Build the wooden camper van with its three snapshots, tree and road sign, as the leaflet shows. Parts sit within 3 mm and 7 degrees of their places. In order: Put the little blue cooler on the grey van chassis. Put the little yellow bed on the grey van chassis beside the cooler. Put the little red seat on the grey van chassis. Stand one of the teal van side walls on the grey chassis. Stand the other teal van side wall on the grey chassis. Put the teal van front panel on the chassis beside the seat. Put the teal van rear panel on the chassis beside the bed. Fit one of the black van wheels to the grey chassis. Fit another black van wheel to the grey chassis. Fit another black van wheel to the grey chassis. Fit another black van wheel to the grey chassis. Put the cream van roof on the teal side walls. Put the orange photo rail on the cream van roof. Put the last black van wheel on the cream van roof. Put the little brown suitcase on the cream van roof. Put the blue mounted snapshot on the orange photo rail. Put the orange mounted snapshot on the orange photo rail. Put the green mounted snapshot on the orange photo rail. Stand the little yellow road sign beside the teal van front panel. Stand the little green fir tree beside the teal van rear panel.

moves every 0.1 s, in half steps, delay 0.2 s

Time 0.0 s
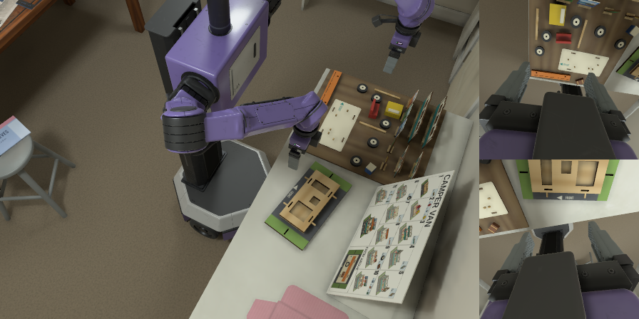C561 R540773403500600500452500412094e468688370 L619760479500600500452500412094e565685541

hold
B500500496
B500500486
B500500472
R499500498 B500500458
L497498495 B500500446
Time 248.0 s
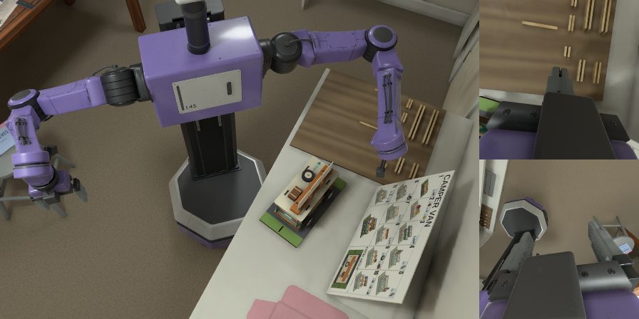C561 R372773368500600500403500477094e339752436 L612794421528583549586502449003e602741477

L452484453504504501500
L433474430504504499500
L416464412506506499500e488434388
L408460404506506499500e476420377
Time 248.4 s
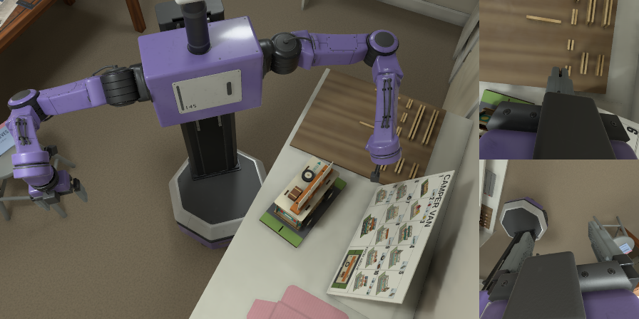C561 R372773368500600500403500477094e339752436 L607793417528582550585503448003e603740472

L405460401506506499500e463414374
L405460401506506499500e447414372
L405462401506506501500e430414372
L405462399504506501500e419422377
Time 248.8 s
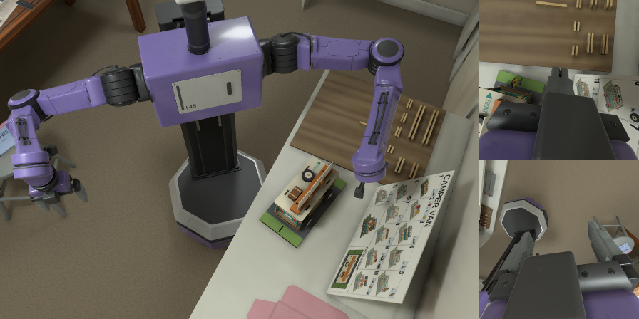C561 R372773368500600500403500477094e339752436 L591787400530580552583505445003e598726448

L403464398504506501500
L401464400504506501500
L396466405505506503500
L392466410505506503500
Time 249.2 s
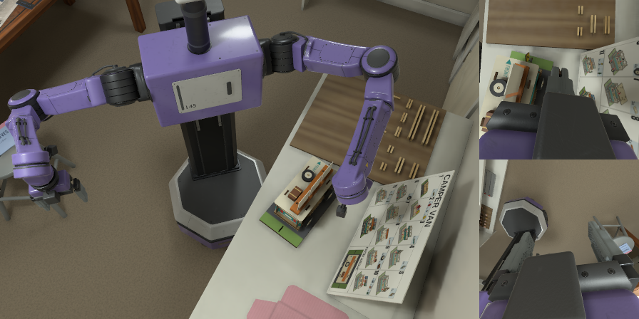C561 R372773368500600500403500477094e339752437 L577780384532578554582506443003e584715429

L387468415505508503500e379476413
L381470422506508501500e371482421
L377480429506508501500e369494429
L375492439506506501500
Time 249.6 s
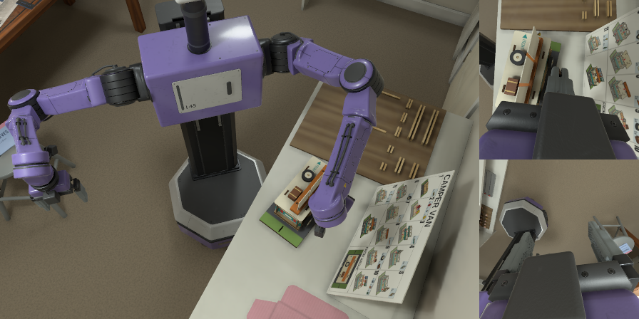C561 R372773368500600500403500477094e339752436 L560775370533576556580509440003e566710414

L380518450505506503500
L388546462505506503500
L401578474
L417602484503504503500
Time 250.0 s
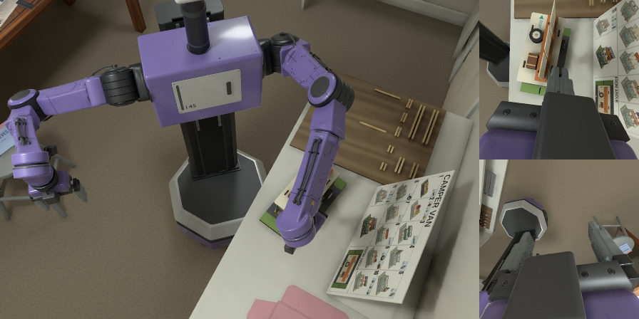C561 R372773368500600500403500477094e339752437 L541774360535575557578511438003e547713405

L434618492
L447624499
L463616508501502502500
L476602515
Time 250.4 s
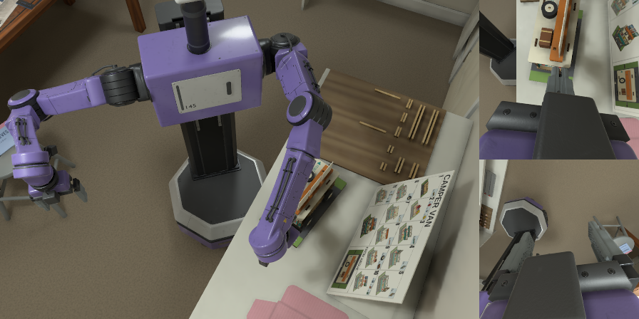C561 R372773368500600500403500477094e339752437 L528788357535574558577513437003e538725399

L493580519
L503560521
L510540517
L509524513
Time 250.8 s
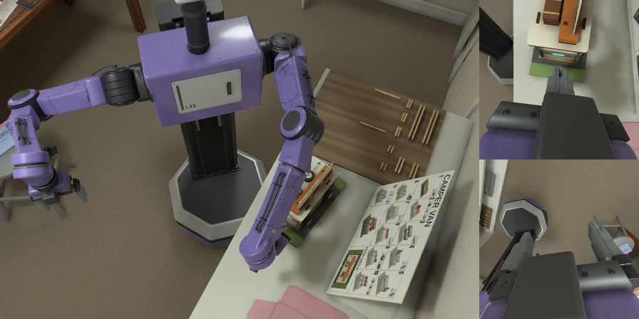C561 R372773368500600500403500477094e339752437 L525804359535573558576513436003e538733398

L506514508
hold
hold
hold
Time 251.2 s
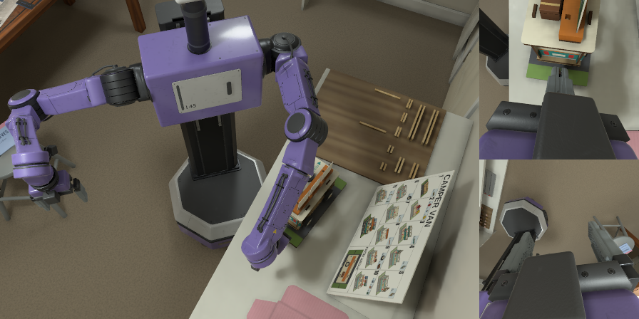C561 R372773368500600500403500477094e339752437 L526808360535574558576514436003e540734399

hold
L501502502502500499500
L503504503505500497500
L503506503
L503508503
